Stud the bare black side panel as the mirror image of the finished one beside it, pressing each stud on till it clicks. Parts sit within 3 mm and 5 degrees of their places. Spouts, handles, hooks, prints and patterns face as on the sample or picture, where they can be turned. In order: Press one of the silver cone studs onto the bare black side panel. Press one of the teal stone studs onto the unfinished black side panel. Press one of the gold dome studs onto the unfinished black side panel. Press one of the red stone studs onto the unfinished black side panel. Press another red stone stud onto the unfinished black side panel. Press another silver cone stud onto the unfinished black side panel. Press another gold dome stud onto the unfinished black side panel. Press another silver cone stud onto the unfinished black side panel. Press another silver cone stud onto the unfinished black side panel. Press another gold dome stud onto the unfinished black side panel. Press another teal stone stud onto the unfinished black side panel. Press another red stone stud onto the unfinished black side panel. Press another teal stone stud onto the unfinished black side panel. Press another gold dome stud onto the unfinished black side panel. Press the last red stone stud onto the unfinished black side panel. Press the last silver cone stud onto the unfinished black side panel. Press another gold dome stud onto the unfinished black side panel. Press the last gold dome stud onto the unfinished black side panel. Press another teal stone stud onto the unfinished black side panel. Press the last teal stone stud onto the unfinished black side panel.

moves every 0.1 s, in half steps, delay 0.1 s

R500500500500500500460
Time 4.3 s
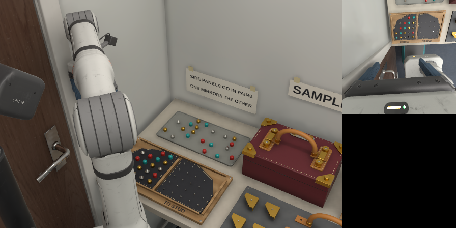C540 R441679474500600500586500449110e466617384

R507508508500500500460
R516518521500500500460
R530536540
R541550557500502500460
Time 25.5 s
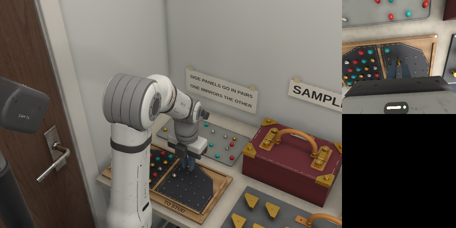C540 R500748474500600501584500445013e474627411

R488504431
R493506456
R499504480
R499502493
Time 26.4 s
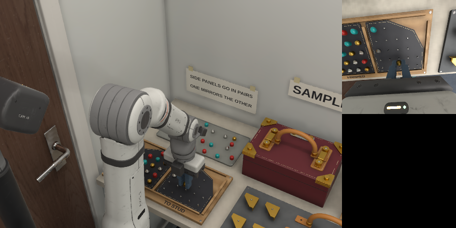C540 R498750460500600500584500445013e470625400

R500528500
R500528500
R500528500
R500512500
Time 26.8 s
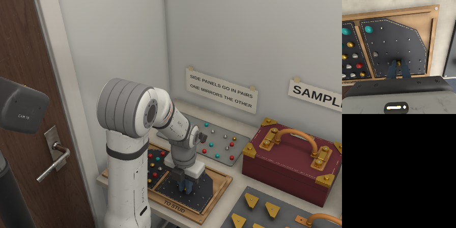C540 R498756461500600500584500445013e473626406

R500502500
R500500500
hold
hold
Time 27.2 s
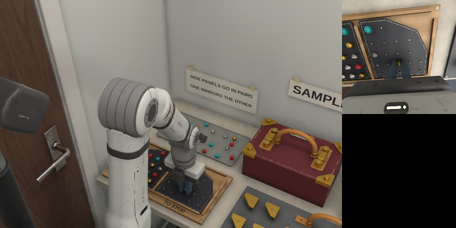C540 R498756461500600500584500445013e473626406

R500498500500500500510
R500496500500500500505
R500494500
R500490500
R501484502
R503480503
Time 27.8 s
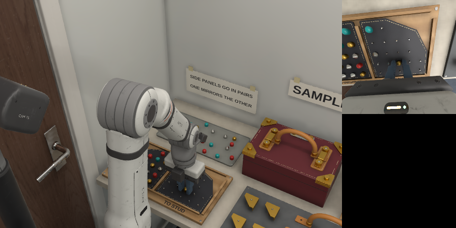C540 R498755461500600500584500445018e472626405

R501486502
hold
hold
R500502500500500500482
R500504500
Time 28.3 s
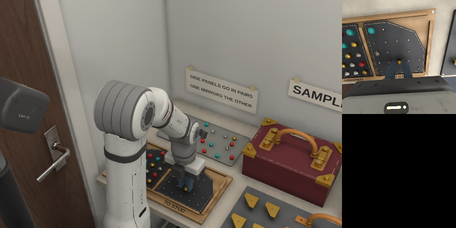C540 R498752461500600500584500445018e472625403

R500508500
R500512500
R500518500
R500528500
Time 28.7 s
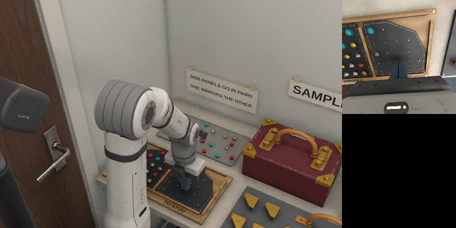C540 R498753461500600500584500445000e472625404

R500526500498500501500
R500522500
R500508500
R499494498
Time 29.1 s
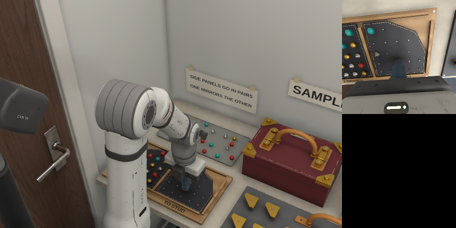C540 R498753461500600500584500445000e472626404

R499492498
R500492500
hold
hold
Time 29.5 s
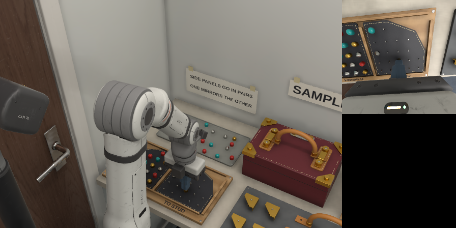C540 R498752461500600500584500445000e472626403

R505492515500500500520
R512486532
R523486560
R531490582
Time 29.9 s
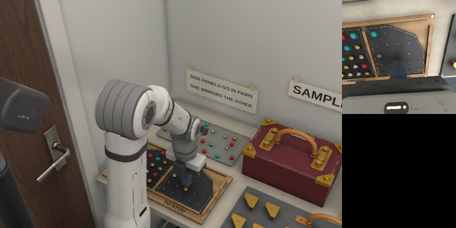C540 R500751464500600500584500445004e472626404

R536496593
R536500596
R536502596
R536504596
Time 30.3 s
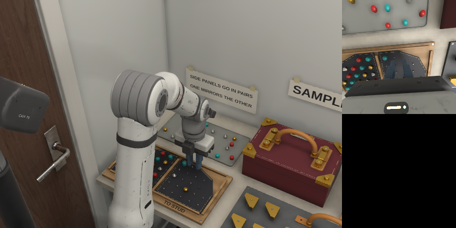C540 R507749482500600499584500445020e478630418

R534510587
R529516576
R521520551
R511520528
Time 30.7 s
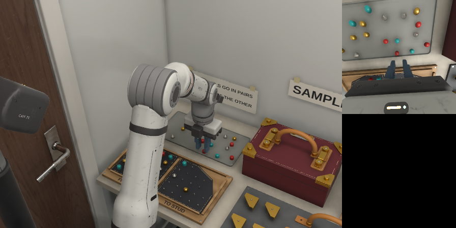C540 R514751501500600499584500445020e484637433

R504512510
hold
hold
hold
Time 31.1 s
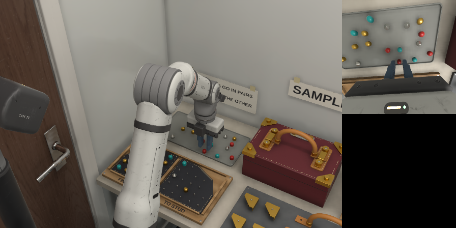C540 R516754505500600500584500445020e486639437

hold
R500512500
R500524500
R500524500
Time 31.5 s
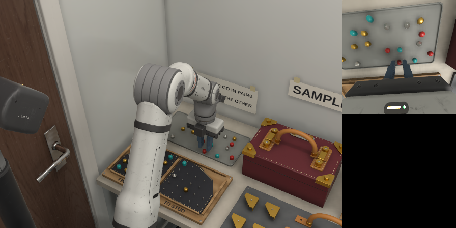C540 R515756505500600500584500445020e486639437

R500516500
hold
hold
R500500500
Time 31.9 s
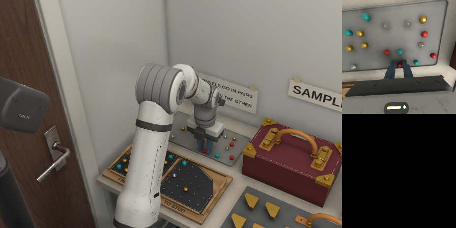C540 R516759505500600500584500445020e487641439

hold
R500500500500500500480
hold
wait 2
R500496500
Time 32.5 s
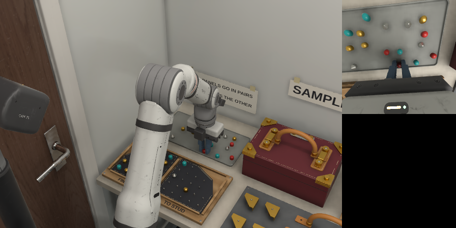C540 R516759505500600500584500445013e487641439

R500480497
R496460493
R484446469
R469448443
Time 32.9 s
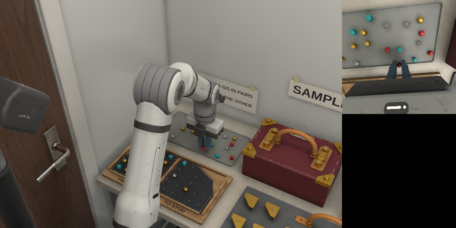C540 R515753504500600500584500445012e486639436

R459466422
R457490420
R467504438
R480508462
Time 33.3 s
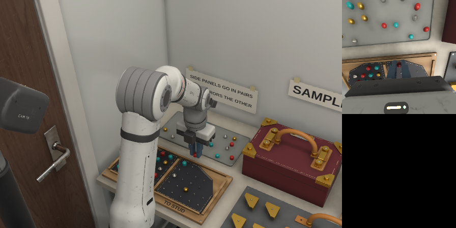C540 R506748488500600500584500445012e479631422

R491506481
R498502494
hold
hold
R500514500
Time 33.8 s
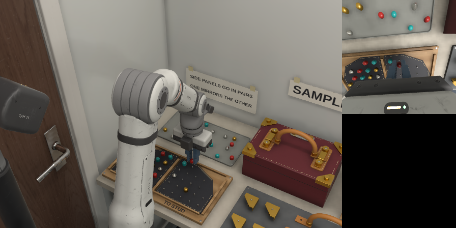C540 R505749485500600500584500445012e477630419

R500526500
R500530500
R499528498
R499528498
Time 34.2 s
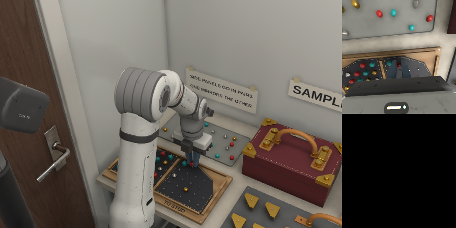C540 R505753485500600500584500445012e479631422

R500526500
R500510500
R500502500
R500500500
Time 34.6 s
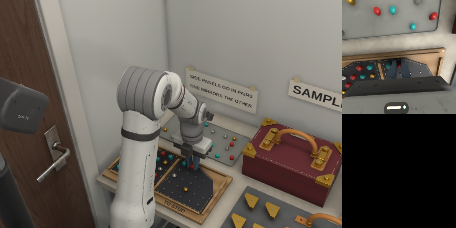C540 R505756485500600500584500445012e479632424

hold
hold
R500498500500500500510
R500496500500500500505
R500494500
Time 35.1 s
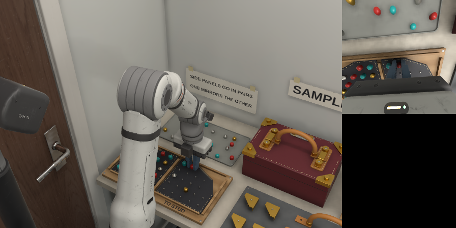C540 R505756485500600500584500445012e479632424

R500492500
R499484496
R496480493
R498484494
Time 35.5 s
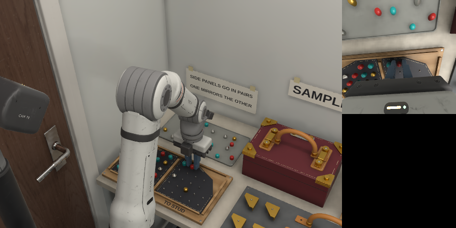C540 R505754485500600500584500445017e479631422

R499494498
hold
hold
R500502500500500500483
